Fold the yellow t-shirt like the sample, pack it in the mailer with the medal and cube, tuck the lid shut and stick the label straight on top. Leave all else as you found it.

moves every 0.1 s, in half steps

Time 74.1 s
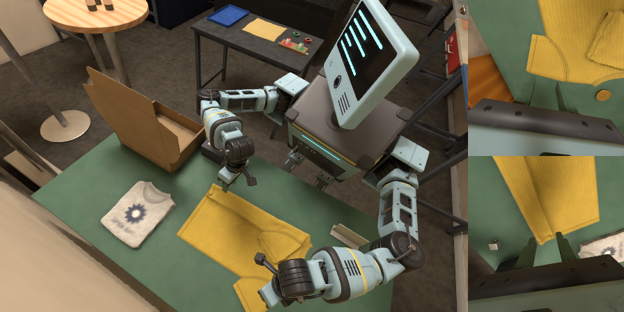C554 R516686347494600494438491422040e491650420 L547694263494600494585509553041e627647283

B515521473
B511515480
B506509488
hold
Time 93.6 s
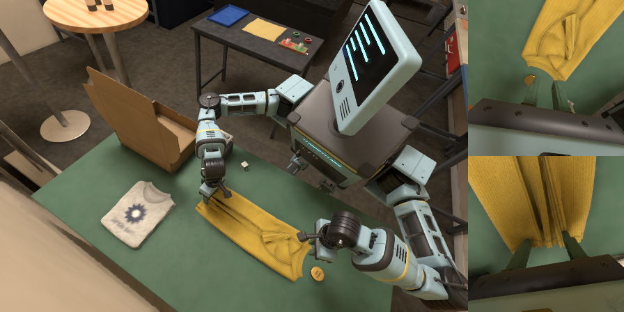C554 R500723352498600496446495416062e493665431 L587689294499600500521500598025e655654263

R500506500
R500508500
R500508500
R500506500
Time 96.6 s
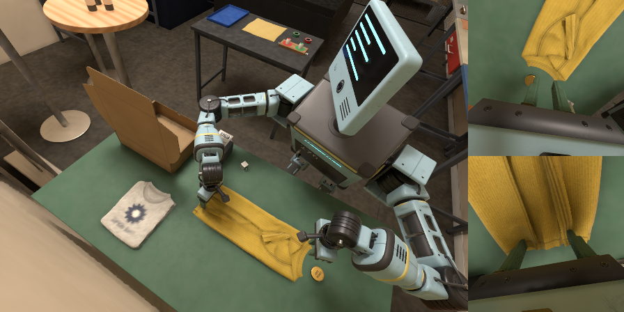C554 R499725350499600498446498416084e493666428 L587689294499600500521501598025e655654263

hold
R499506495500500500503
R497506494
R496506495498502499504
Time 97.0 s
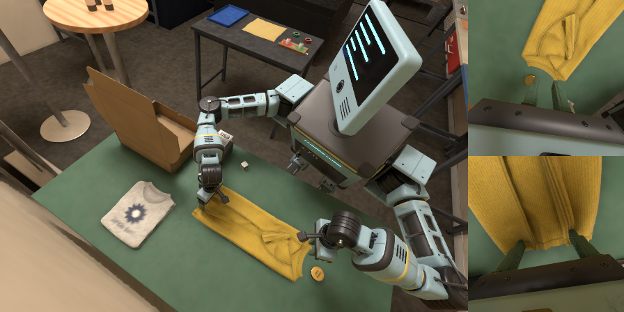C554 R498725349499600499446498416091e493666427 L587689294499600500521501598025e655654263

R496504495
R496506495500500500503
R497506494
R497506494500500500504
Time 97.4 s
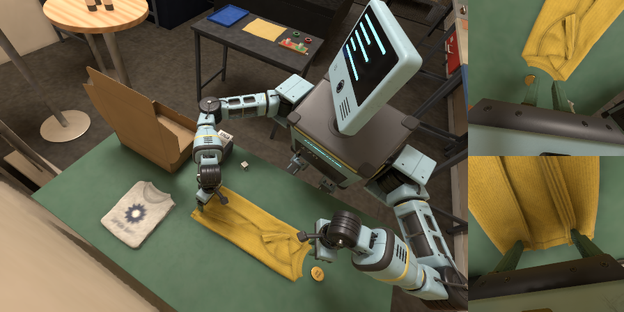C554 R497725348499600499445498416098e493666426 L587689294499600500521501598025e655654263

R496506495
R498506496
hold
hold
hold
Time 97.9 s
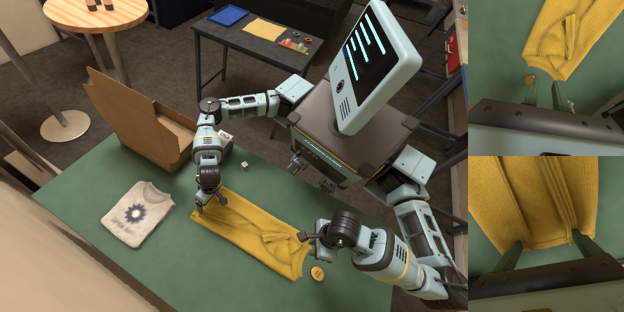C554 R497726347499600499445498416098e493666425 L587689294499600500521500598025e655654263

R498496499 L493502500501508498517
R498484499 L486502501501518498500
R498474499 L483504502501522498500e479494504
R500468500 L483502502498522499500e485484503
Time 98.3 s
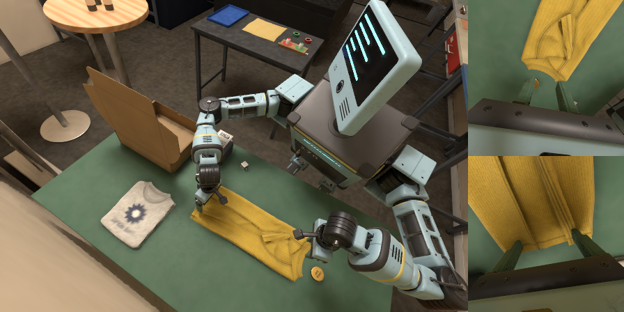C554 R497723347499600499445498416098e493665425 L584689294501600500531500595042e652653263

R503470499 L481502501500524500500e487480502
R502476501500502500497 L480504502500526500500e485488503
R501486503500508500500 L478504501500526500500e482496503
R502494504500514500497 L477504500500528500500
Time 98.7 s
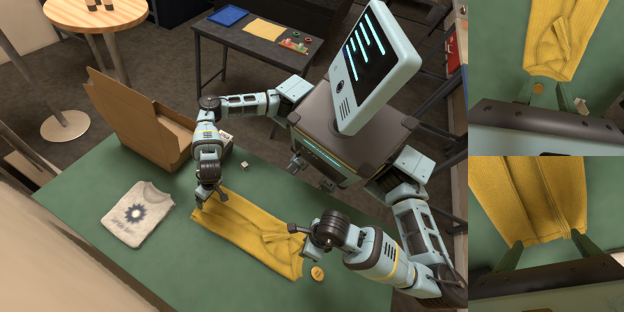C554 R497717347499600498443498418095e493663425 L580690295501600500549500587042e648650264

R505502507501518498500 L477506500500530500500
R505500507501522498496 L476504502500532500500
R506498510501524498500 L475504504500532500500
R506498510500526500496 L475504504500532500500
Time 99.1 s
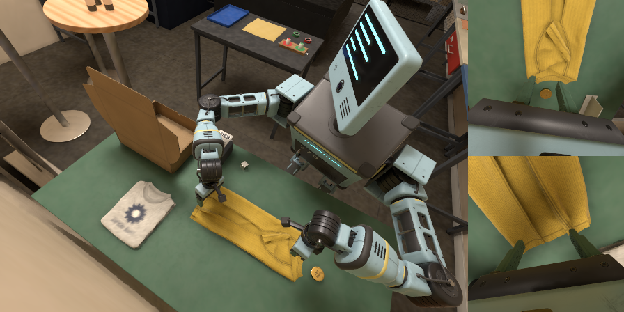C554 R498717349500600499433499426089e493663427 L575691295501600500565499576042e643651265

R506498510498528499500 L475506504500534500500
R507498511499530497495 L475506504500534500500
R509498512501532498500 L473506503500534500500
R509498512501534498495 L472506504500536500500
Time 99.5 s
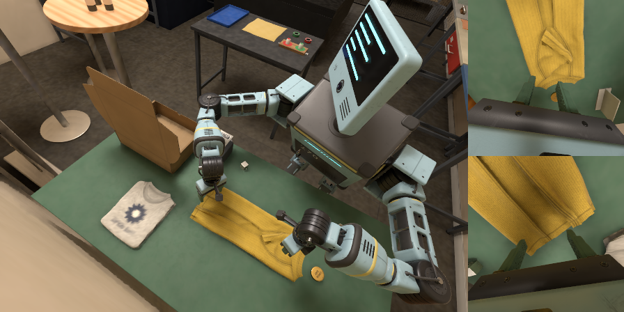C554 R500717351500600499418500443080e493664429 L570692296502600499583499556042e637652266

R506498513500534500500 L472506504500536500500e477496507
R506498513500536500495e498494511 L474506505500536500500
R509498512499536497500 L474506505500536500500
R511496513499538497495 L474508505500536500500
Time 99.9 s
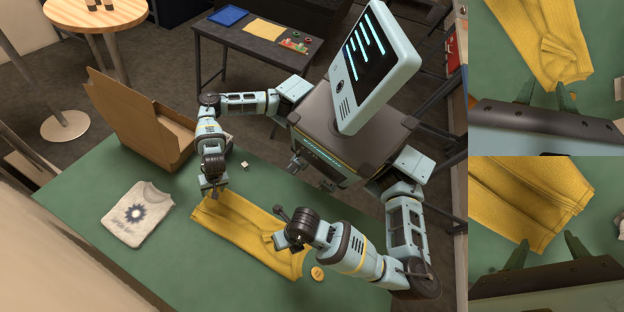C554 R502716354501600499405500470070e492663432 L563693297502600499596499528042e632652268

R510500515501538498500 L474510508501536498500
R508498514501536498495 L474508508500536500500
R508498514501536498500 L475508506500536500500
R508498514501536498495 L476506505500534500500
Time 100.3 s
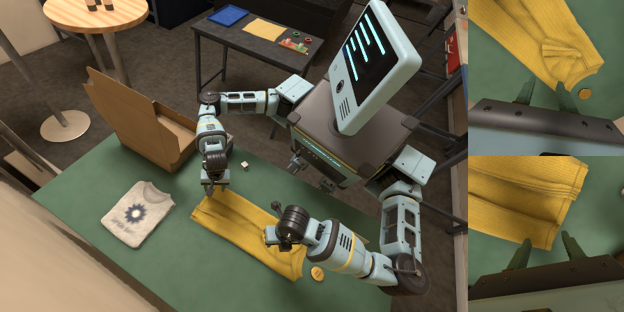C554 R504716358502600499400502498060e492664434 L557695299502600499600498501042e626653271

R508498514498536499500 L477506507500532500500
R509498512498534499496 L477508507500532500500
R507498511501532498500e499494509 L480508507501530498500
R507498511501532498496 L481508505501530498500
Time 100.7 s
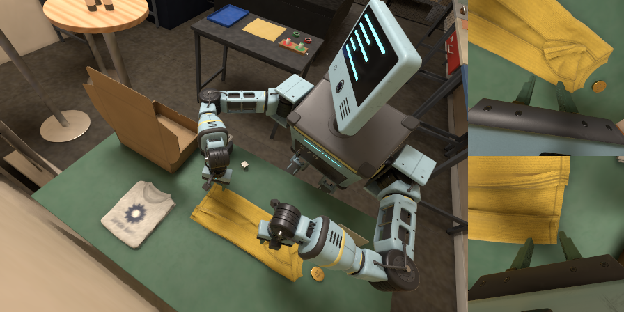C554 R505715360502600499403502524051e492664437 L552697300503600498597497477042e622654273

R507498511501530498500 L480506507502528501500
R506498510501526498497 L480506507502526501500
R507498509500524500500 L483506506500524500500
R507500509500522500500 L485506505500524500500
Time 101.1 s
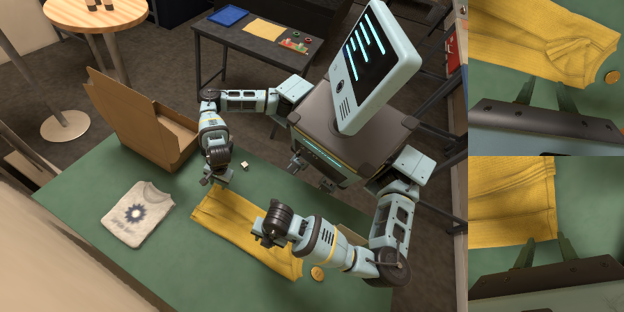C554 R507715362502600499410503544044e492664439 L548698301503600498591497458042e618655275

R505500507500520500500 L485506505500522500500
R503500506499518497500 L486504504500520500500
Le496492502
R502500501500502500497 L497500501
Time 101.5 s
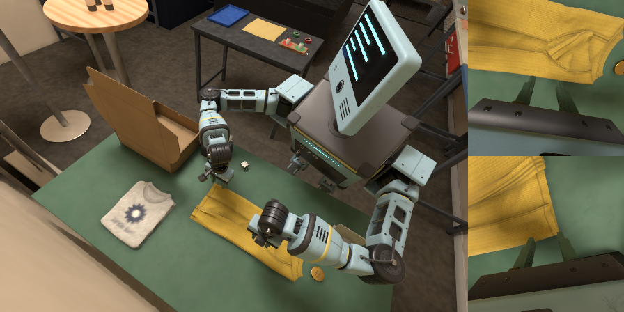C554 R507715364503600498416504554044e492664441 L546699302503600498584497446042e616655277

R501498498500500500497 L500500500500500500500
R500498500500500500500
R500500500
R500500500
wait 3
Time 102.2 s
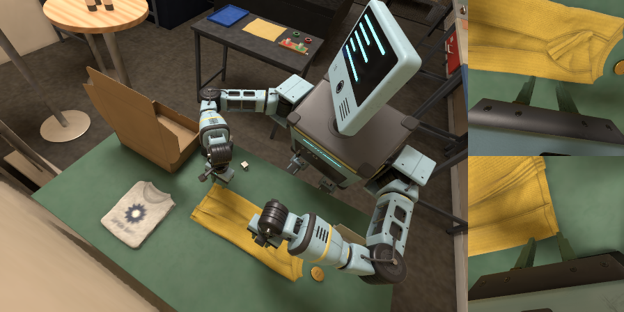C554 R507714364503600498416504555041e492664441 L546699302503600498584497446042e616654277

R503500499 B500498500
R506500497 B501496501
R509500496 B502495501
R510502494 B502494501
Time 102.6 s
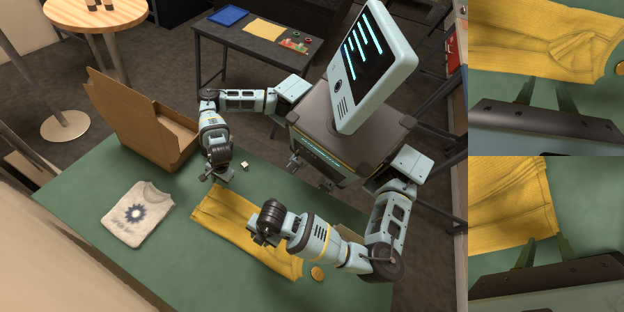C554 R508714364503600498416504554041e491664440 L544699303503600498584497446042e615654278

R513500494 B502492501
R517500494 B503491502
R518500492 B503489502
R519502491500502500500 B504488502
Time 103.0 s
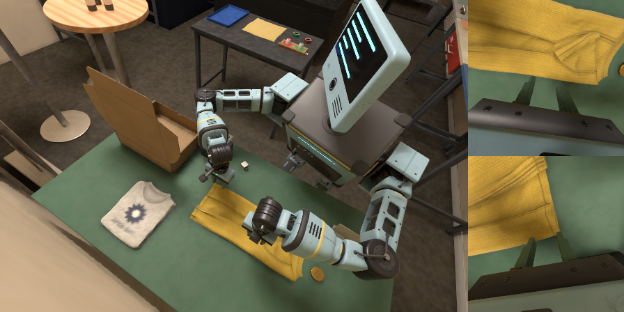C554 R508714363503600498416504554041e487665439 L541699305503600498584497446042e612654279

R522500490e500494484 B504487502
R525500489 B504486502
R526500487 B504486502
R527502490 B505485502
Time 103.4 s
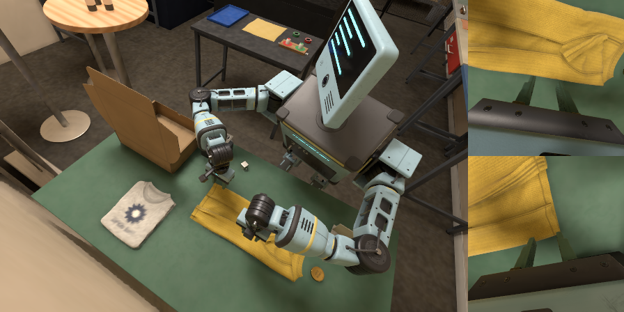C554 R508715363503600498416504554041e482664437 L536699307503600498585497447042e607654282

R528500488 B505485503
R528500488 B505484503
R528500488500502500500 B505484502
R528500488 B505485502
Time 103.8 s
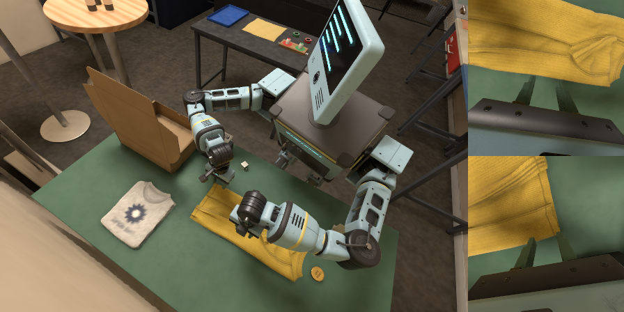C554 R508714363503600498416504554041e476665435 L530699310503600498585497447042e602654286

R526500487 B504485503
R526500487 B504485503
R524500491 B504486502
R522500490500502500500 B504487502
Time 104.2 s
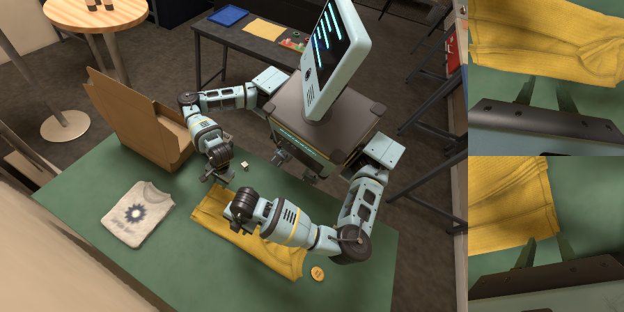C554 R508714363503600498416503554041e470666432 L526699312503600498585497448042e597654289

R520500489 B504488502
R519500491 B504489502
R518500492 B503490501
R516500493 B502492501
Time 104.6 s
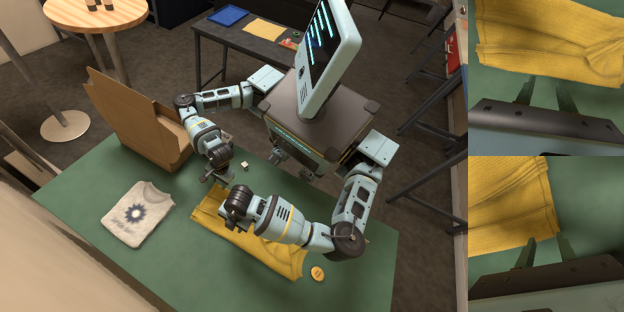C554 R508715363503600498416503554041e467666430 L521699314503600498586497448042e593654291

R512500495 B502494501
R509500496 B502495501
R506500497 B501496501
R503500499
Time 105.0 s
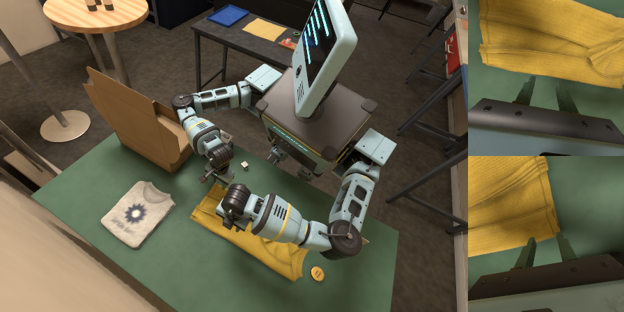C554 R508715363503600498416503554041e465666429 L520699315503600498586497449042e591654292

hold
hold
hold
R500500500
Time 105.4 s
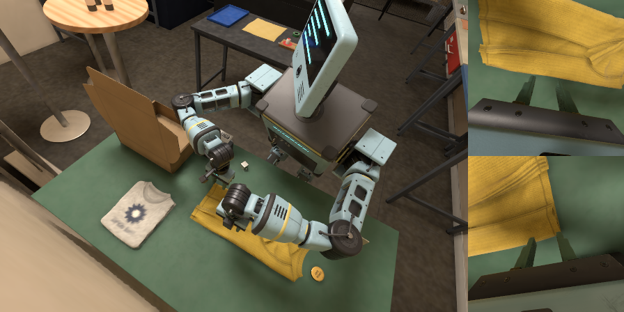C554 R508715363503600498416503554041e465666429 L520699315503600498586497449042e591654292

hold
hold
R499502502497500501500 L481510509497500501500
R496504502496500502500 L457520521496502502500
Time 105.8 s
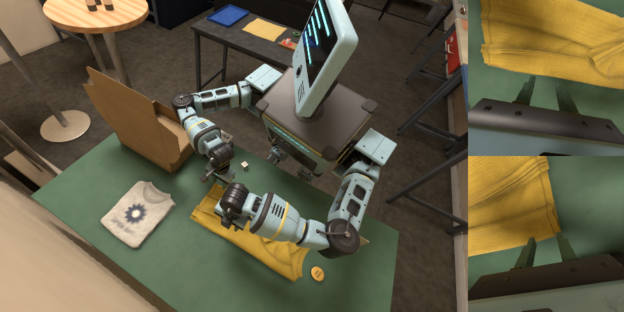C554 R508715363503600498416504554041e465666429 L519700315503600498586497449042e590654293

R494504503494500503500 L441528530494502503500
R494504503494502503500 L431530534494502503500
R495504504494502503500 L423534536491504504500
R495506504491500504500 L419536539490504506500
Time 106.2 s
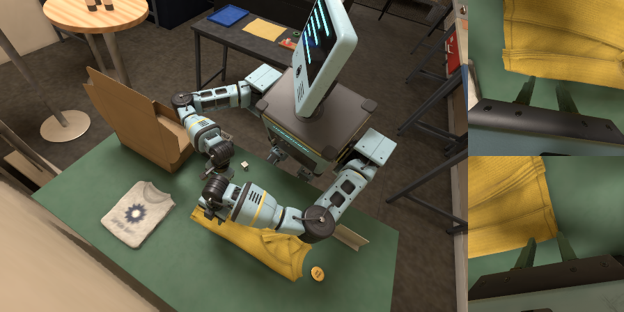C554 R507715364500600493416504554041e464667432 L504706323501600493585496447042e577657303

R495506504491500504500 L422536538493502505500
R495506504493502505500 L429532535493502505500e444506572
R496504502494502503500 L436528530493502505500e452502569
R498504503496500502500 L449520524494502503500
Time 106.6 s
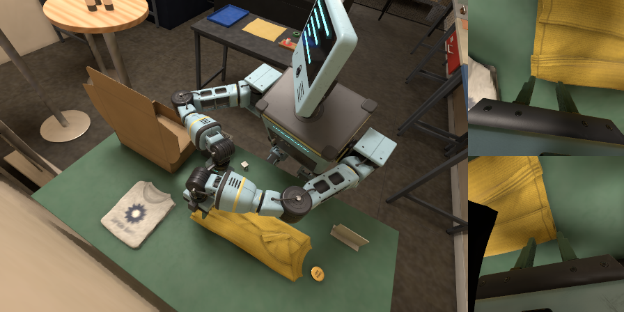C554 R506717365497599487416505555041e464668435 L488714331498599488584495446042e565659319

L471512513496502502500
R500500500
hold
hold
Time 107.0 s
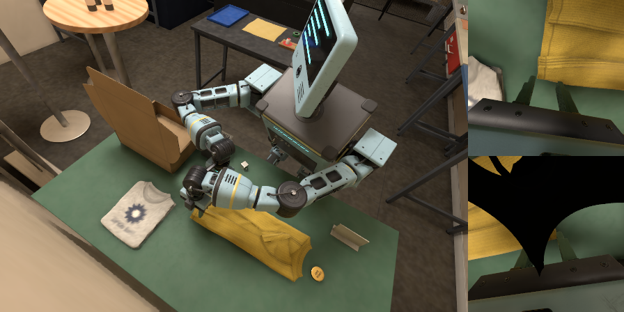C554 R506717365496599487416504554041e464668435 L485715332497599486584495446042e562659324

R497508501498498499500 L500508500
R496518500 L498516499500498500500
R496524500498498499500 L498524499498496499500
R496526500498496499500 L498526499498496499500
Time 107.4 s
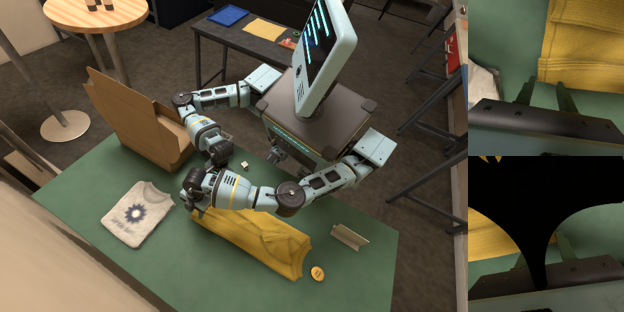C554 R505721365497599485415506553041e464670437 L485719332498599485585494447042e562661325

R495526501499496497500 L499524502
R495520501 L497520501500498500500
R497510501498500499500 L500512500
R500504500
